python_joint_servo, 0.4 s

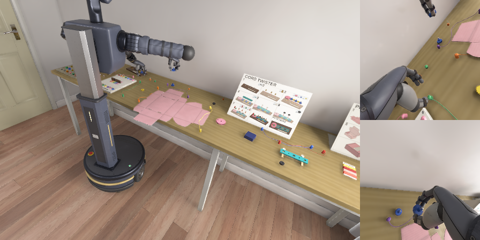R joints 71 73 -83 127 43 -93 103, 456 -362 165, 0 0 -100, 67 -74 -1, 23, tips 15 28 124, 24 66 125, 7 66 125, -10 42 59, -21 40 54. L joints 53 16 -83 114 25 -79 57, 405 -86 84, 0 -1 -100, -80 59 0, 37, tips 15 -21 124, 23 -73 126, 7 -73 125, -10 -40 66, -22 -39 60. Torso joints 729. Base. Camera -963 -806 723, 79 19 -59, 29 -95 8
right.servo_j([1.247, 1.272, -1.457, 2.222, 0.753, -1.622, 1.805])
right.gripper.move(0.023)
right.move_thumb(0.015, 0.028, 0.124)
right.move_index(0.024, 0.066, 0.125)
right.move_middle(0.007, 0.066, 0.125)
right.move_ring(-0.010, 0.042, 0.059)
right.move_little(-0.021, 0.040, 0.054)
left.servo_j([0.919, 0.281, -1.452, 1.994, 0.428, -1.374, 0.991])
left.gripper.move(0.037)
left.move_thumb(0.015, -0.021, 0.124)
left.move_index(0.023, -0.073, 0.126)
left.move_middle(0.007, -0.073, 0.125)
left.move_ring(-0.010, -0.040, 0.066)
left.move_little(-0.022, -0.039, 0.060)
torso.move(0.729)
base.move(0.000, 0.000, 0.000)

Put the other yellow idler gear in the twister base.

right.servo_j([1.278, 0.930, -1.483, 2.053, 0.720, -1.651, 1.758])
right.gripper.move(0.008)
right.move_thumb(0.015, 0.033, 0.123)
right.move_index(0.023, 0.065, 0.125)
right.move_middle(0.007, 0.064, 0.124)
right.move_ring(-0.010, 0.041, 0.060)
left.servo_j([0.895, 0.210, -1.513, 2.027, 0.368, -1.431, 1.044])
